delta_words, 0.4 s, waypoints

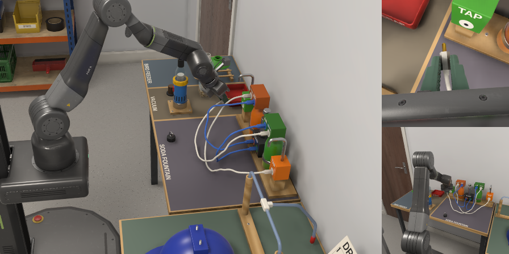R 161 1090 1650, 44 83 33, 61 -1 -79, 13. Base. Camera 1209, 2 60 80, 100 -3 0

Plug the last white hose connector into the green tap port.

R right 11 down 19 near 4 tipaway 14 cw 26 tipleft 4 close 12 B500500500
